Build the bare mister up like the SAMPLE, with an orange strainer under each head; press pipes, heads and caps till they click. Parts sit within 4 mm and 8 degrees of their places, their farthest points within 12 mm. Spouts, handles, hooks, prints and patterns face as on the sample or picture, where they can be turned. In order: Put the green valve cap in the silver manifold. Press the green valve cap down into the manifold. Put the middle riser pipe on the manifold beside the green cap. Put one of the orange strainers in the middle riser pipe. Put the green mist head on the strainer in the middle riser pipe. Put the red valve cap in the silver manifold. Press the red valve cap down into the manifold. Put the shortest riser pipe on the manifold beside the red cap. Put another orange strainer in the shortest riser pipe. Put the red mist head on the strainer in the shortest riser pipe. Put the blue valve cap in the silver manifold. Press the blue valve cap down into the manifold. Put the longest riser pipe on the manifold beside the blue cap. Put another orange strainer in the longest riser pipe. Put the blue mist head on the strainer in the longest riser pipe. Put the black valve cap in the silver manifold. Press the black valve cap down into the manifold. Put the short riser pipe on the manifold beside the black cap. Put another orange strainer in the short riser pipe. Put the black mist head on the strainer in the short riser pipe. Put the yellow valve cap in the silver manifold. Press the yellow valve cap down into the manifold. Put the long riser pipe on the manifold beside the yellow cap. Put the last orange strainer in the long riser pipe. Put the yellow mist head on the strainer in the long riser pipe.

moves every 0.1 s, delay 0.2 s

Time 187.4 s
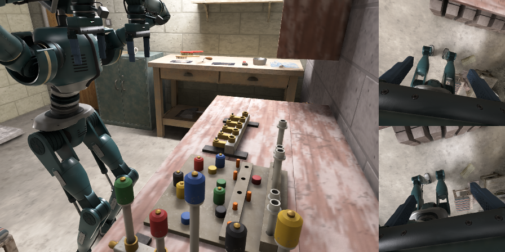C524 R417537457500600499468499405110e366495405 L448543503500600500468500405110e463502576

hold
R500497500 L500497500
R500491500e500491500 L500491500e500491500
R500483500e500482500 L500483500e500482500
R500476500e500476500 L500476500e500476500
R500473500e500476501 L500473500e499476500
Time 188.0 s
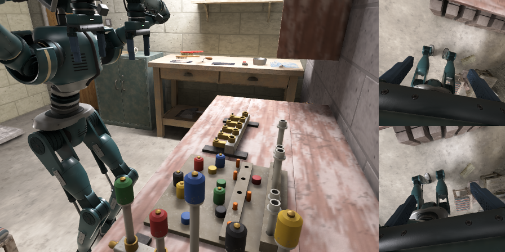C524 R417534457500600499468499405110e366494405 L448540503500600500467500405110e462501576

R500474500e500478501 L500474500e499477500
R500479500e500480500 L500479500e500480500
R500481500e500480499 L500481500e501481500
R500483500e500480499 L500483500e501480500
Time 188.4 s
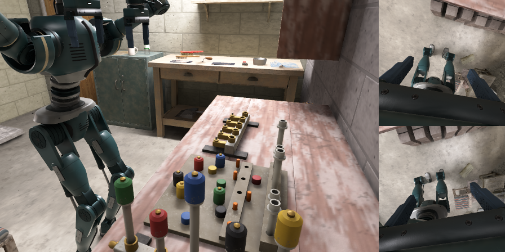C524 R417523457500600499468499405110e366484405 L448529503500600500467500405110e462491576

R500489500e500484499 L500489500e501484501
hold
hold
hold
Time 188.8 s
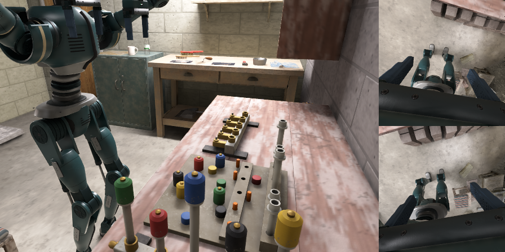C524 R417517457500600499468499405110e366476405 L448523503500600500467500405110e463483576

hold
hold
B502499503
B507498513
B514495527
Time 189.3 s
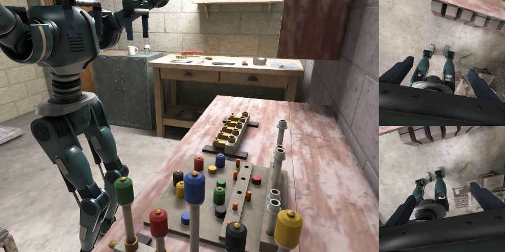C524 R417517457500600499468499405110e366476405 L448523503500600500468500405110e463483576

B522493542
B530490554
B535489563
B539488570
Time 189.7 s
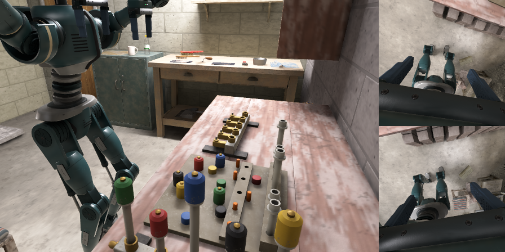C524 R426517458500600499474499403110e378476402 L454523506500600500474500403110e463483579

B541488576
B542488578
B541489576
B539489571
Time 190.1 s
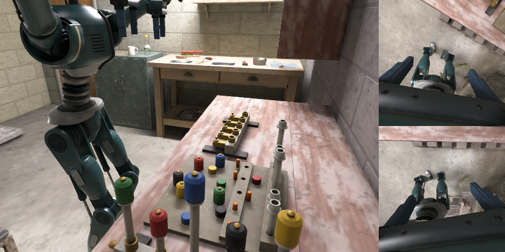C524 R452517462500600499494499400110e417476398 L470523515500600500494500400110e465483589

B535490564
B529491554
B522493543
B515495530
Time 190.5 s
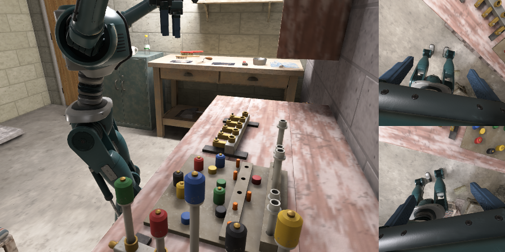C524 R479518473500600499515499401110e457476403 L485523529500600500515500401110e464483600

B507497515
hold
hold
hold
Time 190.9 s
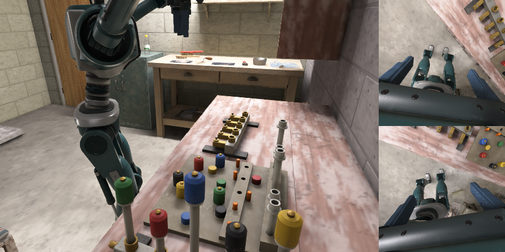C524 R489518480500600499524499403110e474476408 L490524536500600500524500403110e462483604

hold
hold
hold
hold
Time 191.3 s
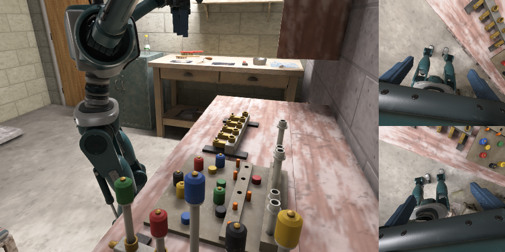C524 R489517479501600499524499403110e474476407 L490523535500600500524500403110e462483604

hold
R503501499501501500500
R508503497502504500500e503509495
R515506493504508501500e505518490
R521509489506512501500e506526486
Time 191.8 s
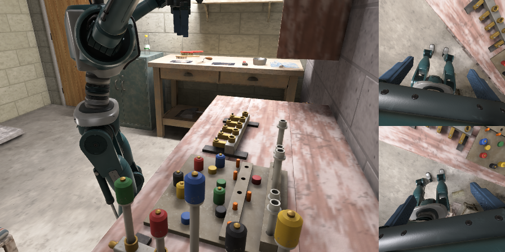C524 R489518479501600500523500403110e474476407 L490523535500600500524500403110e462483604

R527513484507517501500e504532482
R532517477507522501500e501538478
R535523469507526502500e496543476
R535529460506530503500e489545475
